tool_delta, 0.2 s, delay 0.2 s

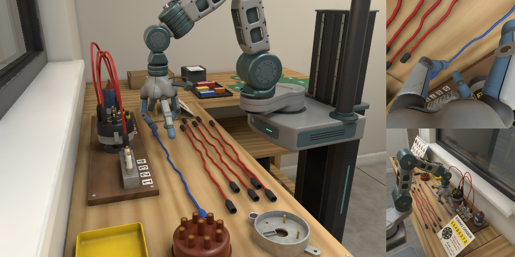R -108 355 959, -1 100 2, -94 -1 -35, 18, tips 0 -19 157, 123 0 138, 0 18 157, -124 0 138. Base. Camera 1283, -1 36 93, 100 2 0

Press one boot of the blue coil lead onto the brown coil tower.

R432498492501499500501t500500500i501500499m500500500r500500500 B500500500
